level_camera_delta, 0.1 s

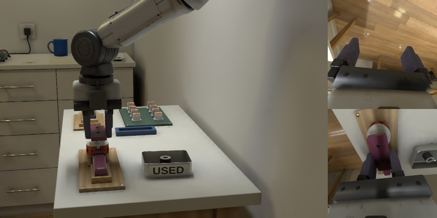R -136 270 902, 0 100 0, 98 0 20, 31. L -495 132 907, 0 100 0, -94 0 -33, 94. Camera 344, 0 24 97, 100 -1 0

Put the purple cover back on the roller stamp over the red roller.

R499505499500500500490 L500500500
